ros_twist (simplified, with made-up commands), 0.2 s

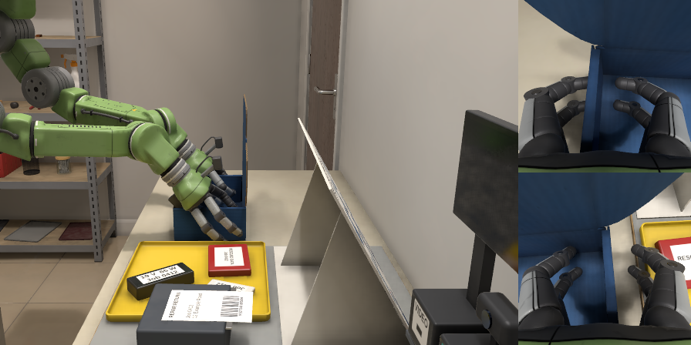R 562 -109 28, 69 -1 -73, -3 -100 -1, 79, tips 18 -49 147, 18 47 147, -18 46 148, -18 -45 146. L 555 108 19, 67 6 -74, 6 -100 -2, 26, tips 19 21 130, 18 -22 131, -18 -22 131, -18 21 131. Base. Camera 582 -1134 456, 4 96 -29, 100 -3 1

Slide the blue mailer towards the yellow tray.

right_twist: {linear: {x: 0.001, y: 0.002, z: 0.000}, angular: {x: 0.00, y: 0.00, z: 0.00}}
right_gripper: {position: 0.055}
right_thumb: {thumb_x: -0.001, thumb_y: -0.013, thumb_z: 0.003}
right_index: {index_x: 0.000, index_y: 0.008, index_z: 0.003}
right_middle: {middle_x: 0.000, middle_y: 0.006, middle_z: 0.001}
right_ring: {ring_x: 0.000, ring_y: -0.013, ring_z: 0.002}
left_twist: {linear: {x: 0.001, y: 0.002, z: -0.001}, angular: {x: 0.00, y: 0.00, z: 0.00}}
left_gripper: {position: 0.025}
left_thumb: {thumb_x: 0.000, thumb_y: 0.000, thumb_z: 0.000}
left_index: {index_x: 0.000, index_y: 0.005, index_z: -0.001}
left_middle: {middle_x: 0.000, middle_y: 0.006, middle_z: -0.002}
left_ring: {ring_x: 0.000, ring_y: 0.000, ring_z: 0.000}
cmd_vel: {linear: {x: 0.000, y: 0.000}, angular: {z: 0.00}}
